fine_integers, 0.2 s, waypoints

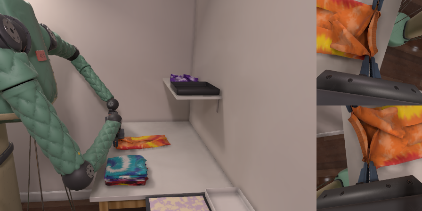R 433 333 822, 0 38 -93, 100 2 1, 4. L 421 497 833, 0 -38 -93, -100 -1 1, 5. Base. Camera 442 -1033 1472, 19 94 -27, 98 -19 2
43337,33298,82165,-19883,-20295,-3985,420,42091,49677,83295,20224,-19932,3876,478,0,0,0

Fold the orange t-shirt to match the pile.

44278,33324,84748,-19894,-20283,-3876,300,43098,49643,85708,20217,-19905,3831,665,-2,-5,-1
